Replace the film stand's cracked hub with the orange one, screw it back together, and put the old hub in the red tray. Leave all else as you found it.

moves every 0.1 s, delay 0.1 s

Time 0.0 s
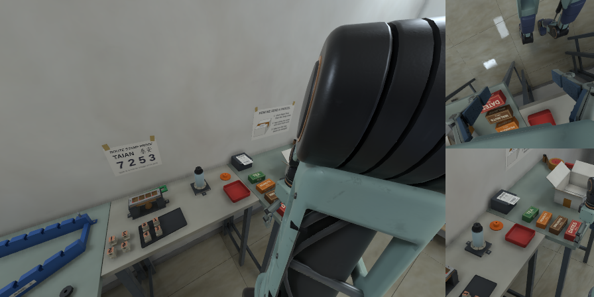C530 R557628337500600501406501466138e525506275

hold
B505501500
B518503500
B534505500
B545506500
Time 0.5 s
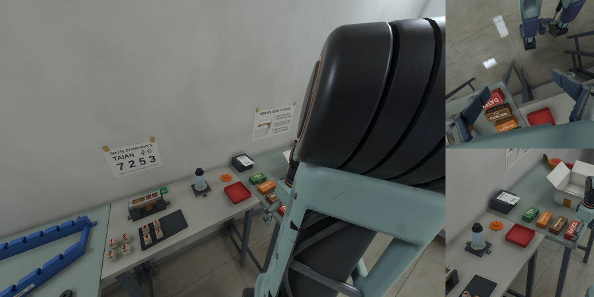C530 R557627337500600501406500466138e525506274

B547506500
B541506500
B529504500
B512502500
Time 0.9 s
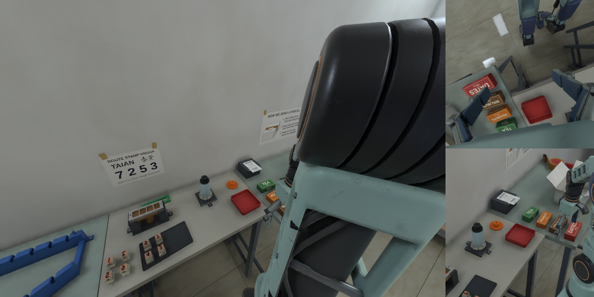C530 R557628337500600500406501466138e526506273

hold
hold
hold
hold
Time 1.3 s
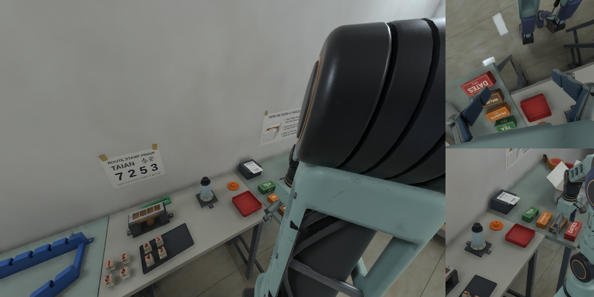C530 R557628337500600501406501466138e525506275

hold
R490499507500501500460
R479498515500502500460
R468498524500502500460
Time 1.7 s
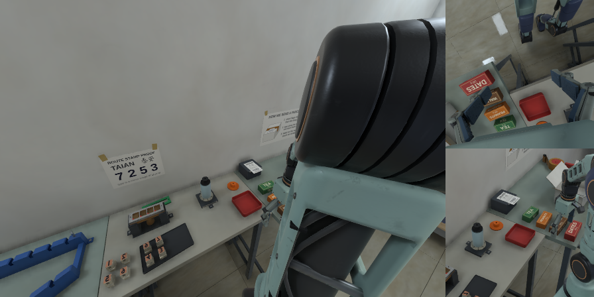C530 R554627339500600501406501467131e524506275

R461497529500503500460
R457496532500503500460
R456497532500503501460
R456497532500504501473
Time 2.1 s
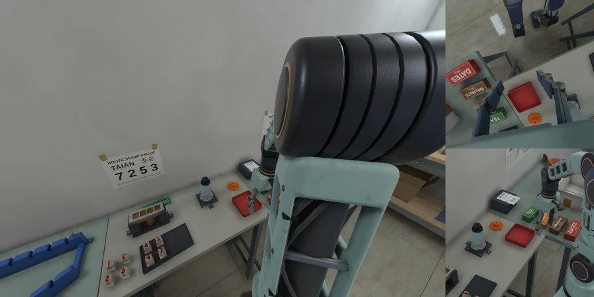C530 R537626352501600500404501471076e522507281

R457497533500504501500
R457497532500503501500
R457497532501503501500
R457497531501504501500
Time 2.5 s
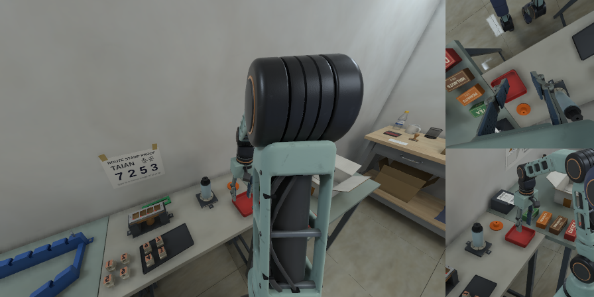C530 R519624367501600499403500477056e517509291

R457498532500504500500
R458498532500503500500
R457498532501503501500
R457498532501503501500
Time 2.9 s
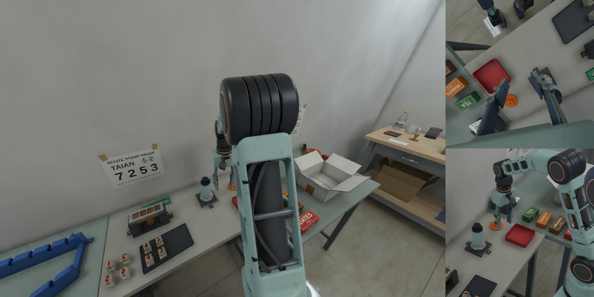C530 R498623383500600499401500483056e508516306

R457499532500503501500
R460501530500503501500
R464502527501503500500
R474502519501502500500
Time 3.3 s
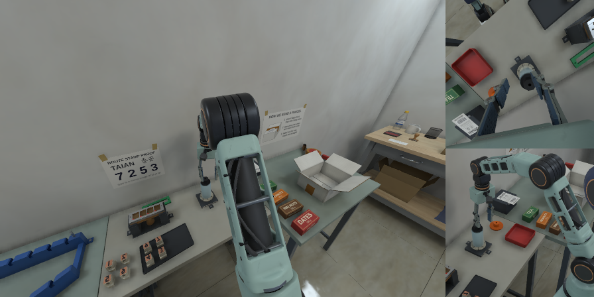C530 R482623395500600499401500487056e501523315

R485503511501501501500
R494502505501501501500
hold
hold
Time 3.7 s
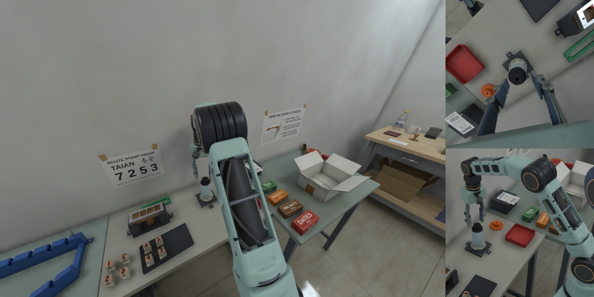C530 R476624400500600500401500489056e497528320

hold
hold
hold
R504502502500501500500
R507505503
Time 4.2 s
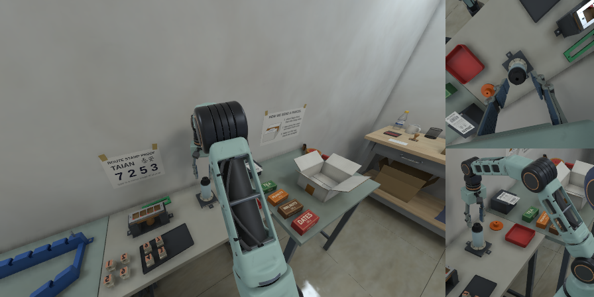C530 R476623400500600500401500489056e497527320

R506512503500501500500
R502517501500501500500
R500515500
R500510500500500500460
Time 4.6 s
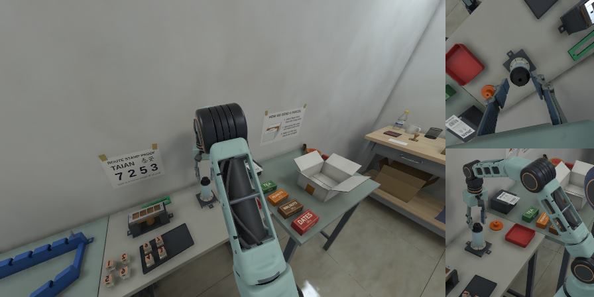C530 R478629400500600500400500491056e498529321

R500505500500500500460
R500502500500500500460
R500500500500500500460
R500499500500500500464
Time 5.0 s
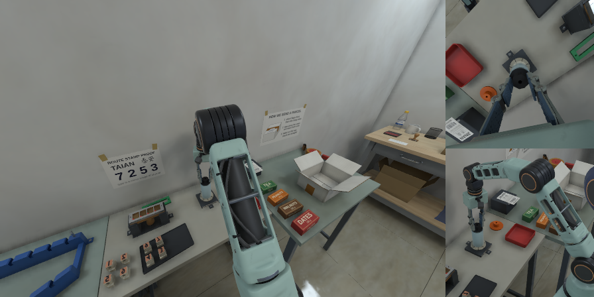C530 R478631400500600500400500491033e497529322

hold
R501499500500496500500
R501499500500475500500
R501499500501453501500
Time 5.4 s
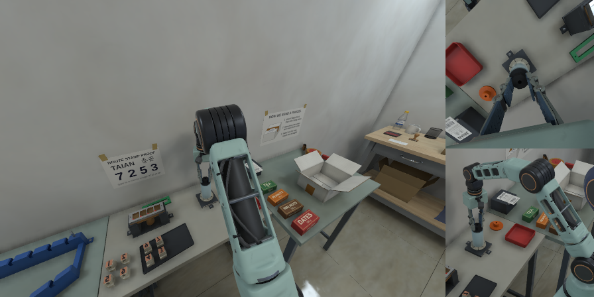C530 R478631400500600500401500484032e498529322

R501499500501442501500
R501499500501440501500
R502499500500441501500
R502499500500441502500
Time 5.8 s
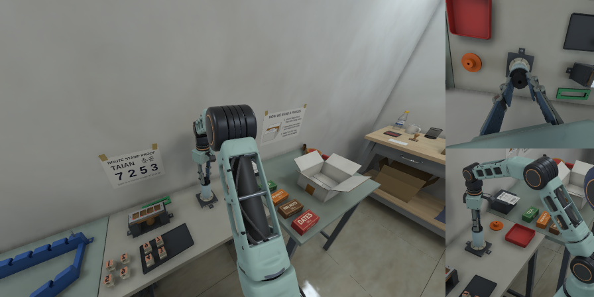C530 R478631400500600500447500415032e503529324

R502499500500440502500
R502499500500440502500
R502499500501441501500
R502499500501441501500
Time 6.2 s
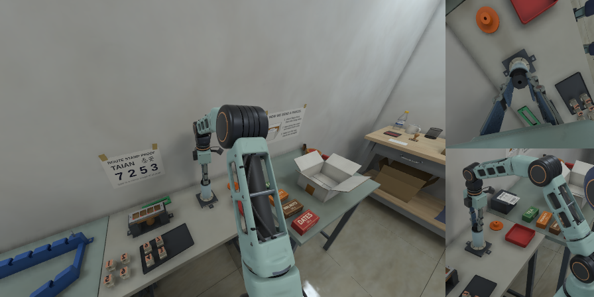C530 R477631400500600500544500410032e510530326

R502499500501441502500
R503499501501441502500
R503499501501440502500
R502499501501444502500
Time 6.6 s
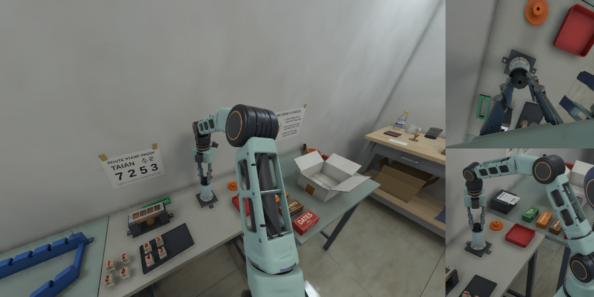C530 R477631400501600500594499467032e515531328

R502499501501465502500
hold
hold
R502499501500500501500
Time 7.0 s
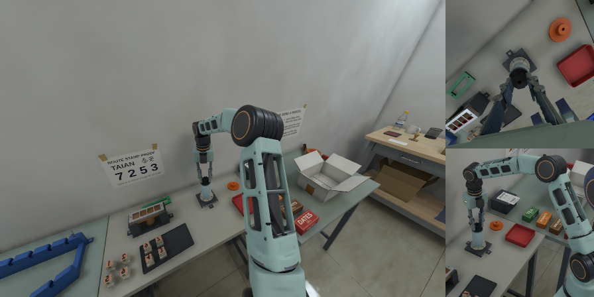C530 R477631400501600500600499509032e518532330

hold
hold
R500500500500500500500
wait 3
R501500500500500500512
hold
hold
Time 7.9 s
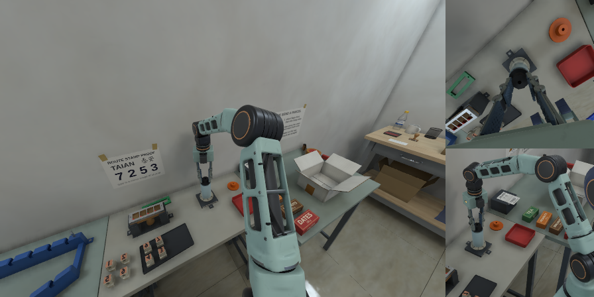C530 R478631400501600500600499509043e518532330

hold
R499500500500502500500
R500499500500520501500
R501499500500544500500
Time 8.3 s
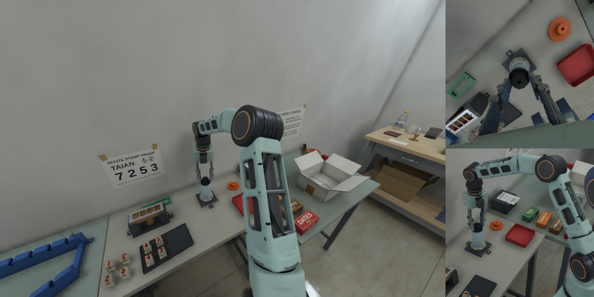C530 R477631400500600500600500504045e518532330

R501499500499556500500
R499500500499559499500
R500500500499559499500
R500500500500559499500
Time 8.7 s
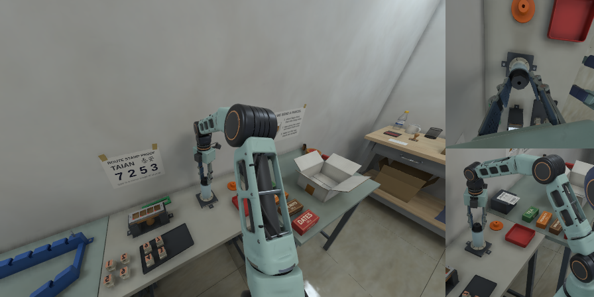C530 R478631400500600500570500429044e513530327

R500500500500559499500
R499500500499559499500
R500500500499559499500
R500500500499558499500
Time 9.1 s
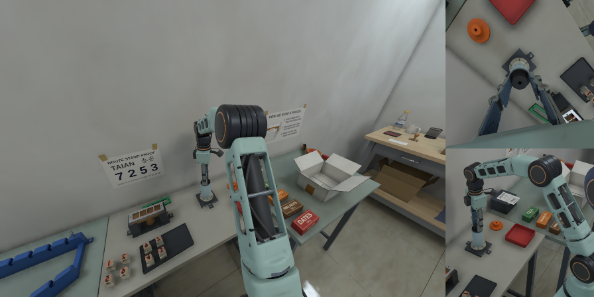C530 R478631400500600500487500401044e508529325

R500500500499558499500
R500500500500559499500
R500500500500559499500
R500500500499559499500
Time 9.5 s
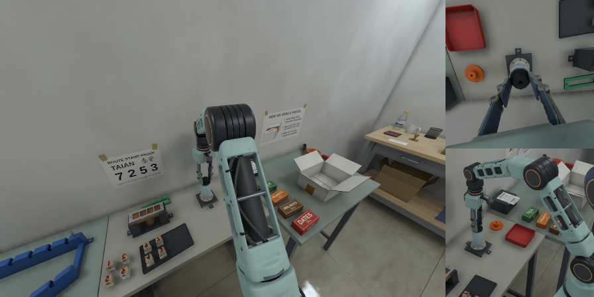C530 R478631400500600500409500458045e500529323

R500500500499559499500
R499500500500558499500
R499500500500558499500
R500500500500558499500
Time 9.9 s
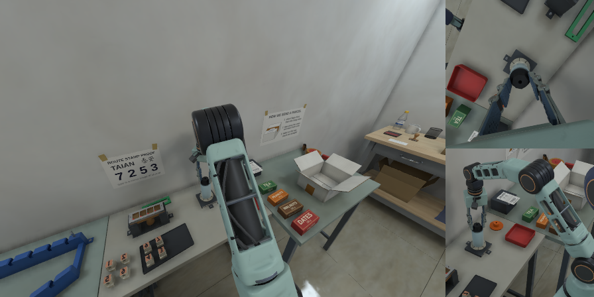C530 R478631400500600500406500534044e496529321

R500500501500559500500
R500500500500559500500
R500501500499559499500
R500501500499559499500
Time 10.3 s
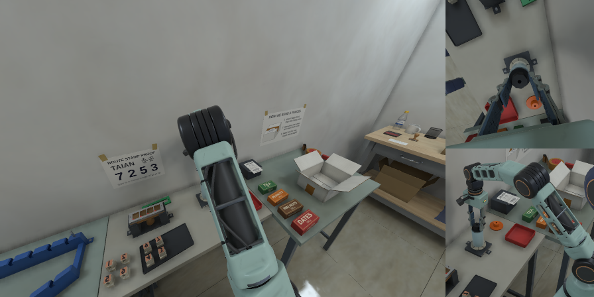C530 R478631400500600500478500598044e488531319

R500500500500559499500
R500499500500559499500
R499500500500558500500
R499501500500558500500
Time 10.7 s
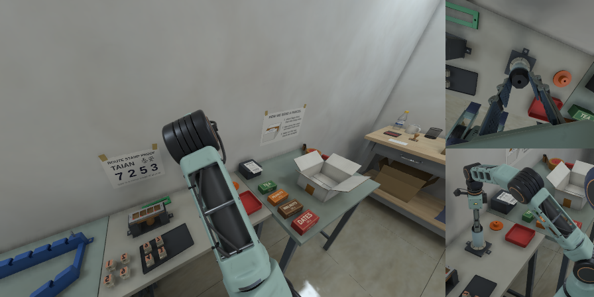C530 R478631400500600500554500584044e484533318

R500500499500560499500
R500500500499557499460
R500500500500538500460
R500500500500515500460e493504498
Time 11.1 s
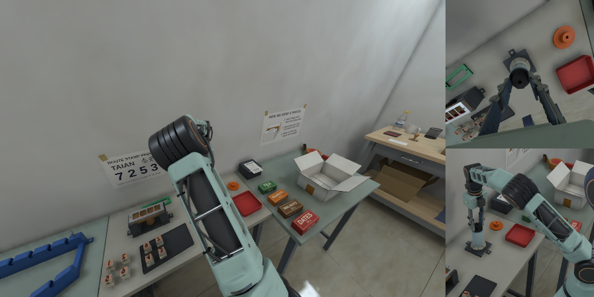C530 R478631400500600500599500515038e478535317

R500500500500503500490
R500500500500498500490
R500500500500479500490
R500500500500456500500
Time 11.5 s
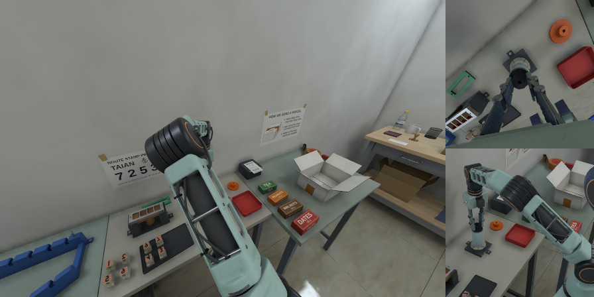C530 R478631400500600500598500521033e477536317

R500500500500444500500
R500500500500442501500
R501500500500441501500
R501500500500441501500
